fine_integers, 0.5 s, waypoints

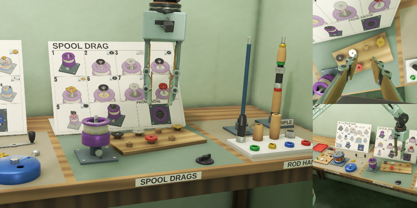R 632 -651 912, -1 2 -100, -36 -93 -2, 47. Camera -459 -206 1170, 90 -36 -23, -36 -93 4
63170,-65100,91240,-30712,5658,277,4683

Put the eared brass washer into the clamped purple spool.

66461,-72239,86463,-30888,5679,13,4683
